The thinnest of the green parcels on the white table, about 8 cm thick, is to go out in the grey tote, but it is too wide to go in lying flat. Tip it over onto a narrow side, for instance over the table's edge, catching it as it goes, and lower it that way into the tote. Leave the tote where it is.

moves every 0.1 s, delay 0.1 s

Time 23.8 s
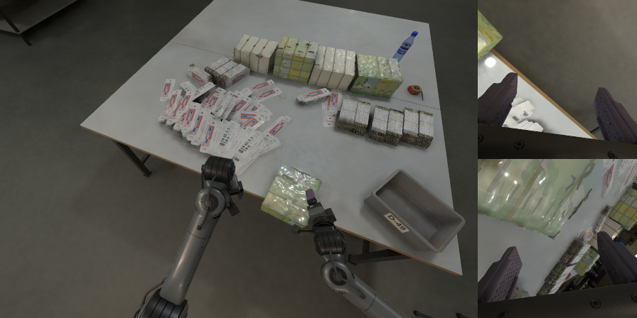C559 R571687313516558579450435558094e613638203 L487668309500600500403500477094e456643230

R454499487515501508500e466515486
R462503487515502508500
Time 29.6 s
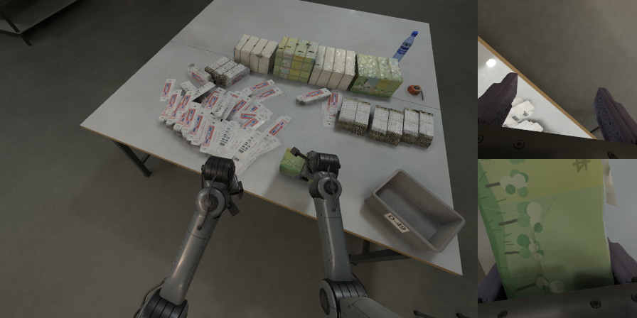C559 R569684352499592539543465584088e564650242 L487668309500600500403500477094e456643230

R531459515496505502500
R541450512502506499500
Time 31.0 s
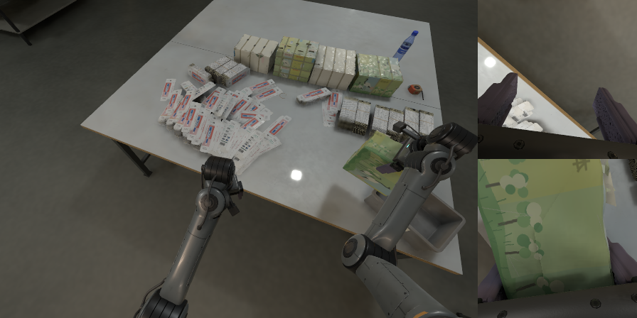C560 R634652338501596529566477571088e582641260 L487668309500600500403500477094e456643230

R550491473501506499500
R551491473501506499500
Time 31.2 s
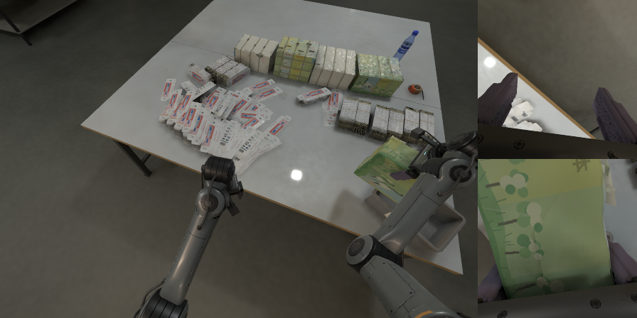C560 R645652331502596529570478568088e585641260 L487668309500600500403500477094e457643230

R550491472501506499500
R550492471500507499500
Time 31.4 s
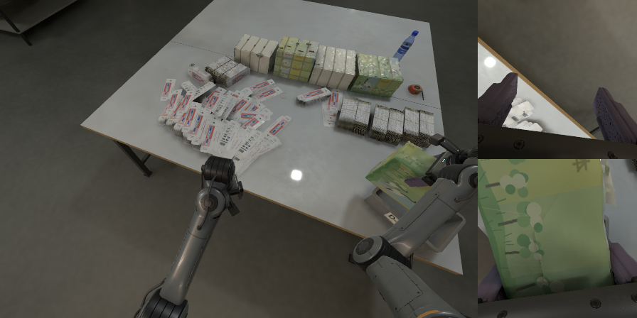C560 R655652325502596529573479565088e589640259 L487668309500600500403500477094e456643230

R549491473500506498500
R545491475501505498500
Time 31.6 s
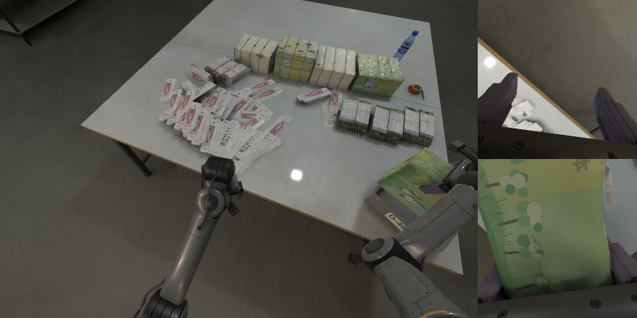C560 R665653319503596527576480562088e594638259 L487668309500600500403500477094e457643230

R535490482501504498500
R524491488501503499500
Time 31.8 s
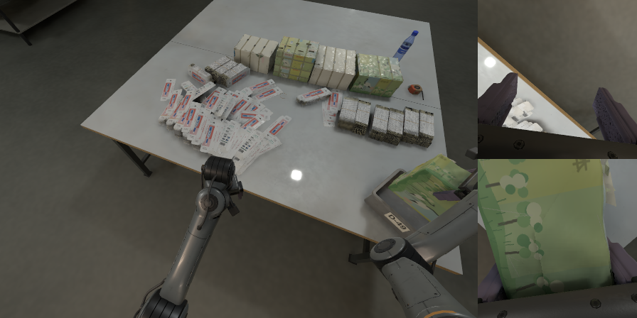C560 R674653313504596528578480559088e599637258 L487668309500600500403500477094e456643230

R513491495
R506491500501501498500
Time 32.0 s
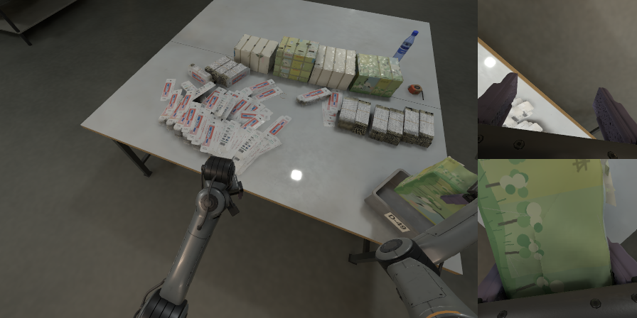C560 R678653311504596528579480558088e602636258 L487668309500600500403500477094e457643230

hold
R503491501
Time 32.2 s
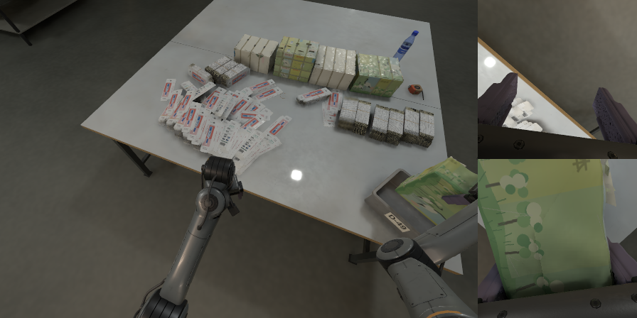C560 R678653311504596527579480558088e602635257 L487668309500600500403500477094e457643230

R503491500501500498500
R503491501
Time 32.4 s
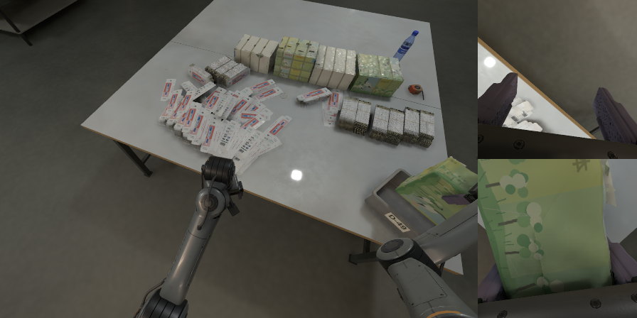C560 R678652311505596528579479558088e602636257 L487668309500600500403500477094e456643230

R503494501
R504498502
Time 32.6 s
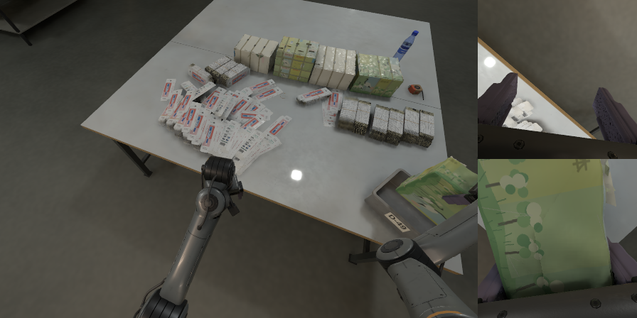C560 R678653311505596528579479558088e602636257 L487668309500600500403500477094e457643230

R506506503500500499500
R508515504498500500500
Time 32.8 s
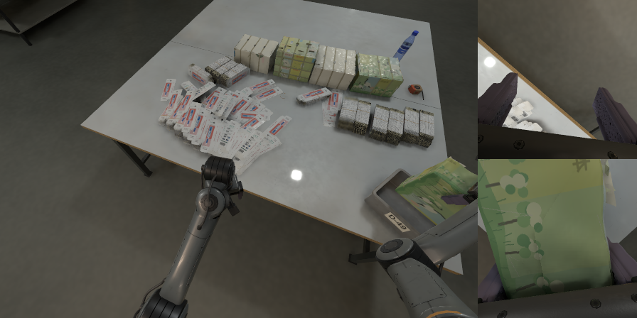C560 R679654311505596528579479558088e602636257 L487668309500600500403500477094e456643230

R510522506497500502500
R512526507496500504500
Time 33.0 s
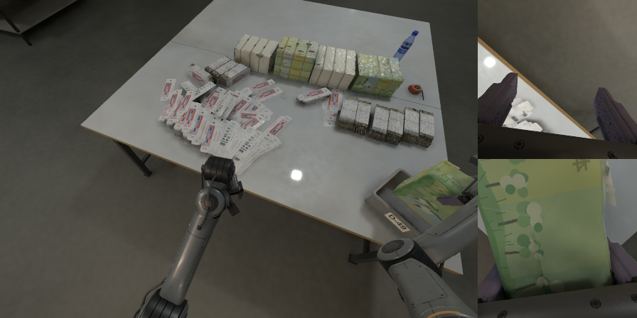C560 R680661312504597525579482558088e603636257 L487668309500600500403500477094e457643230

R513527508496500505500
R513527508496500506500
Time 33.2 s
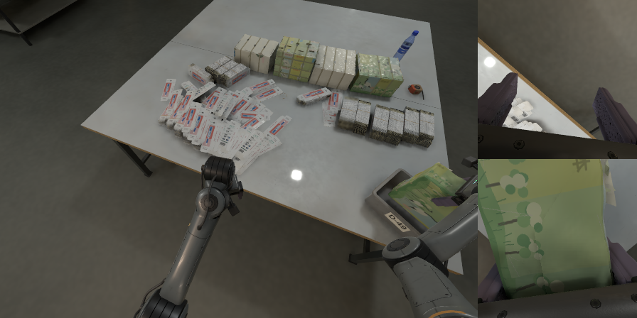C560 R683671314498598521580489559088e607632259 L487668309500600500403500477094e456643230

R512523507496500505500
R510516505497501503500
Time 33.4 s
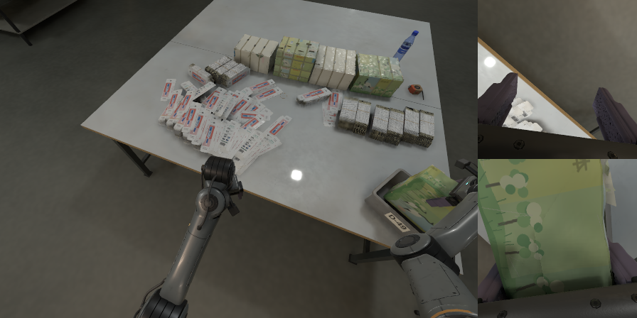C560 R684678316493598518580495559088e611629260 L487668309500600500403500477094e457643230

R508509503498501502500
R506505502498500501500
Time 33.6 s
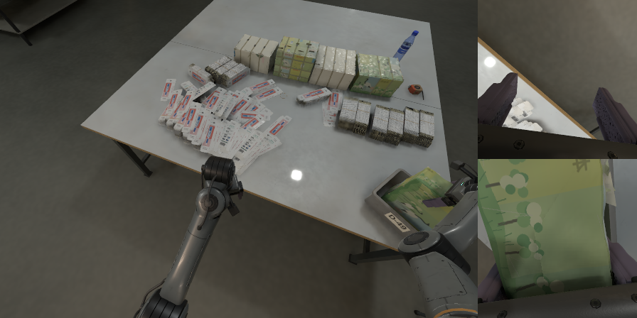C560 R685682316492598517581496559088e612627260 L487668309500600500403500477094e457643230

R505501502
R504498502500500500500
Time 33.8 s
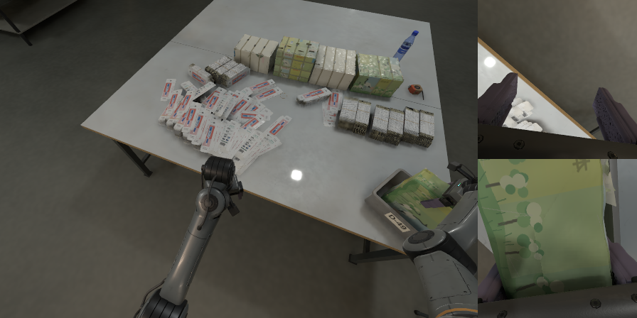C560 R686684316490598516581498559088e614625261 L487668309500600500403500477094e456643230

R503497502
R502497501
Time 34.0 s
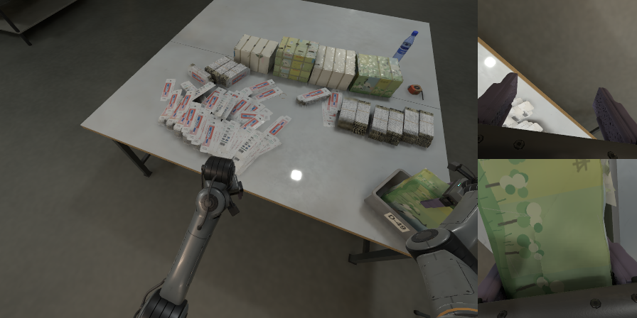C560 R686685317489598516581499559088e615624261 L487668309500600500403500477094e456643230

hold
hold
R502493501
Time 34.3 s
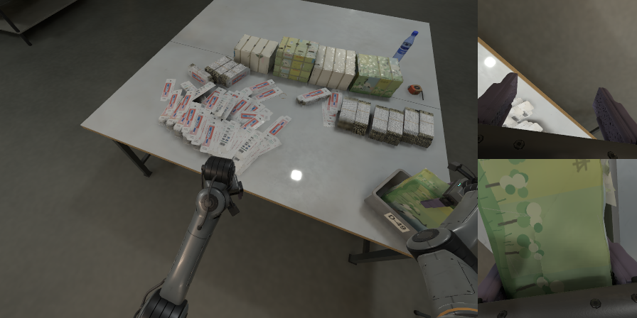C560 R686685317489598516581499559088e615624261 L487668309500600500403500477094e456643230

hold
R502493501500500499500
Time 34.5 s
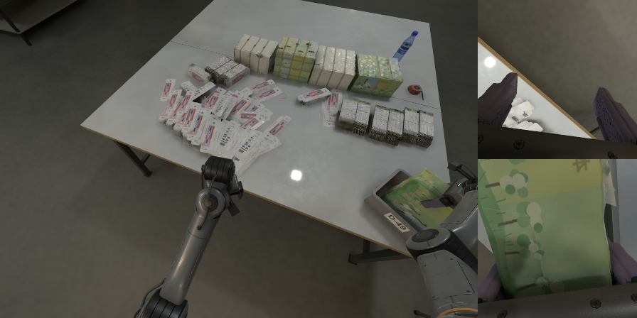C560 R686684317490598516581499559088e615625261 L487668309500600500403500477094e456643230

hold
R502492501501500499500
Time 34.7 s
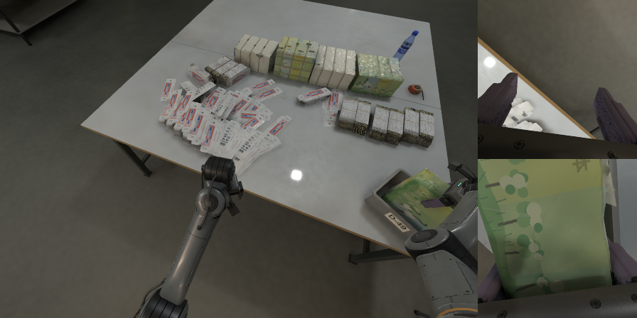C560 R686684317490598516581499559088e615625261 L487668309500600500403500477094e456643230

hold
hold
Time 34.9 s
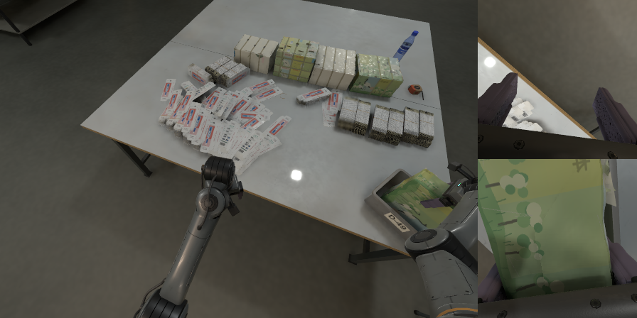C560 R686684317490598516581498559088e614625261 L487668309500600500403500477094e456643230

hold
hold
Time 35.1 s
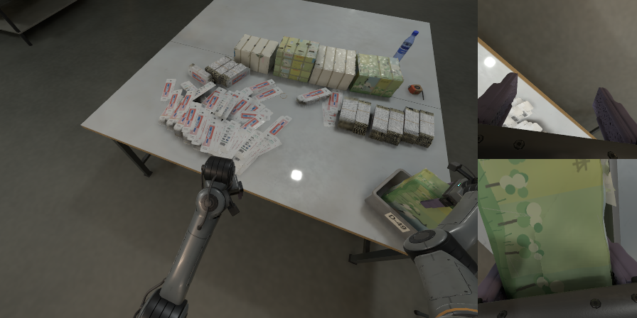C560 R686684316490598517581498559088e614625261 L487668309500600500403500477094e456643230

R502492501
R502492501501500499500
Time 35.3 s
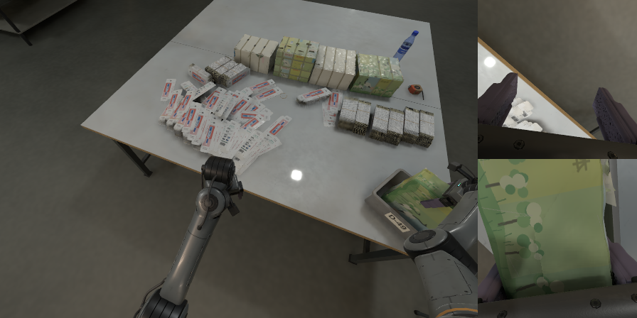C560 R686684316490598517581498559088e614625261 L487668309500600500403500477094e456643230

hold
hold
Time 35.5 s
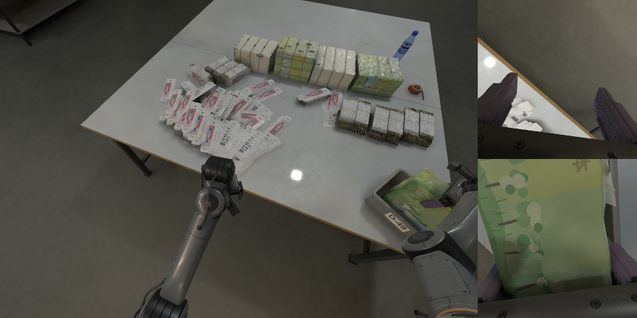C560 R686684316491598517581497559088e614626261 L487668309500600500403500477094e457643230

hold
R503499502500500500510
hold
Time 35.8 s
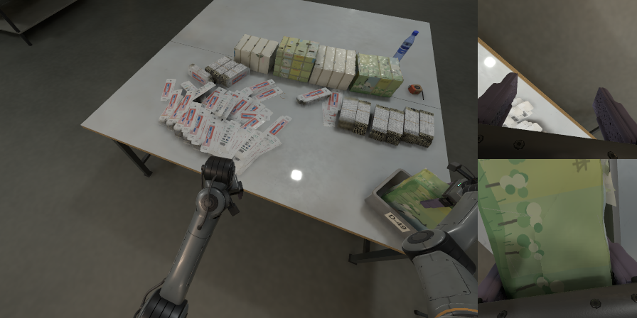C560 R686684316491598517581498559088e614626261 L487668309500600500403500477094e456643230

hold
R501498500
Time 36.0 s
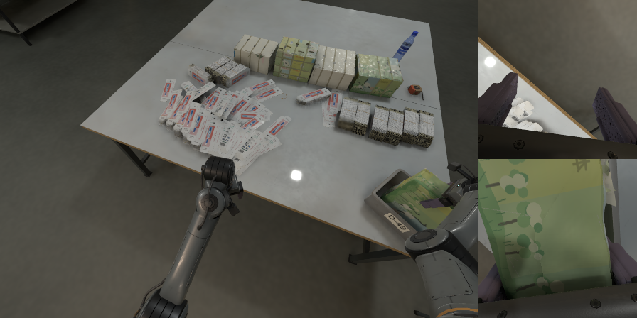C559 R686685317489598516581499559088e614625261 L487668309500600500403500477094e456643230

hold
hold
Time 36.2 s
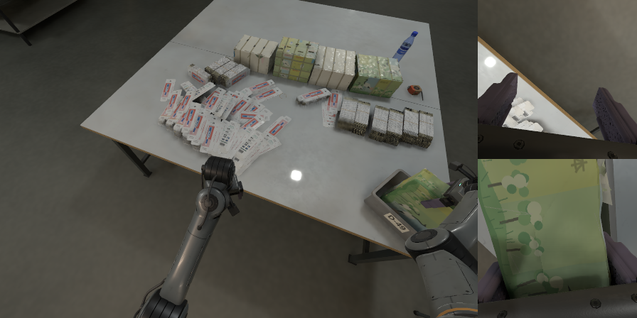C559 R687683317490598517581498559094e614625261 L487668309500600500403500477094e456643230

hold
R501498500499500501500
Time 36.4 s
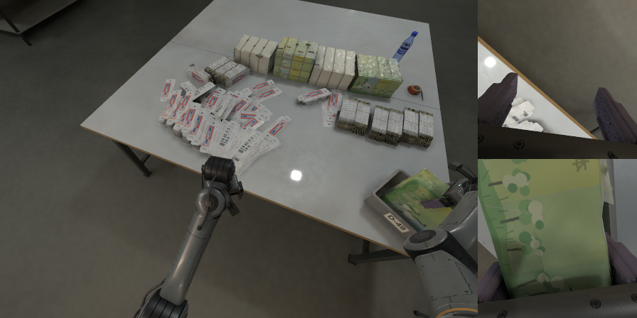C559 R686684317491598517581498559094e614625261 L487668309500600500403500477094e456643230

R502492499
R504481497499500500500
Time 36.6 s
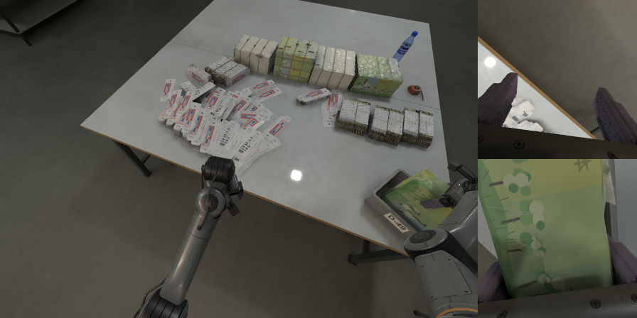C559 R686684317490598516581498559094e614625261 L487668309500600500403500477094e456643230

R503472495
R504464494
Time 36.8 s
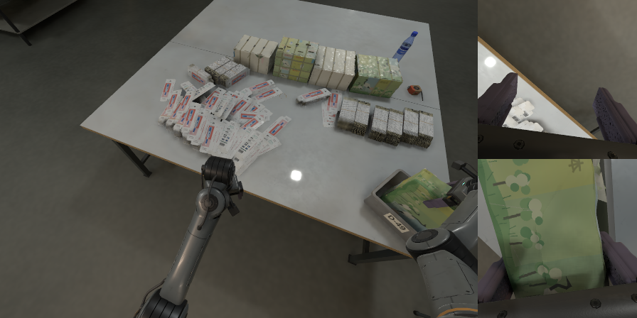C559 R687678316490598515581499559094e615624261 L487668309500600500403500477094e456643230

R504460494
R505458494
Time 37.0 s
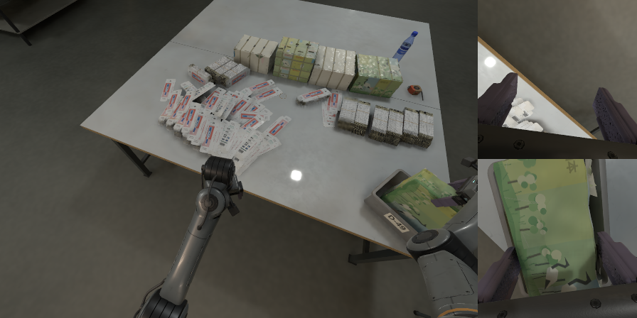C559 R688672315490598515581499559094e615624261 L487668309500600500403500477094e456643230

R504461494
R503470495
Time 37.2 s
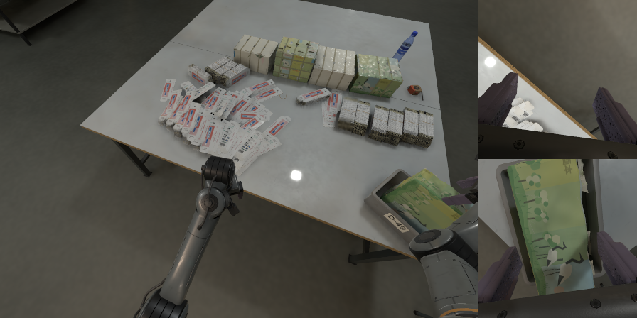C559 R689663313490598515581499559094e617623261 L487668309500600500403500477094e456643230

R502481497
R501492498
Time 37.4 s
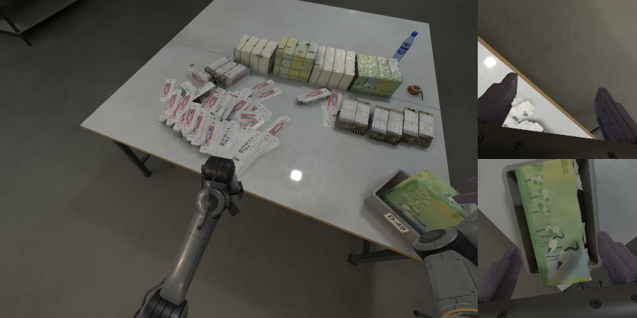C559 R690656312490598516581499559094e618622261 L487668309500600500403500477094e456643230

R500498499
R500500500
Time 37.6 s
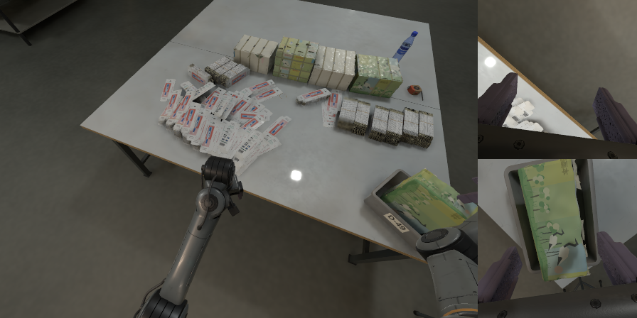C559 R690653312490598515581499559094e618621261 L487668309500600500403500477094e456643230

hold
hold
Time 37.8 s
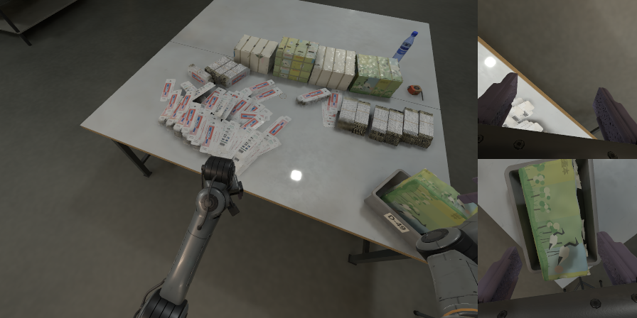C559 R690653312490598515581499559094e619621261 L487668309500600500403500477094e456643230

hold
hold
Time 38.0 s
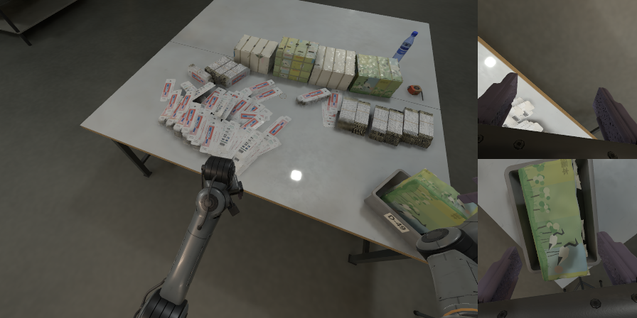C559 R690653312490598515581499559094e619621261 L487668309500600500403500477094e456643230

hold
hold
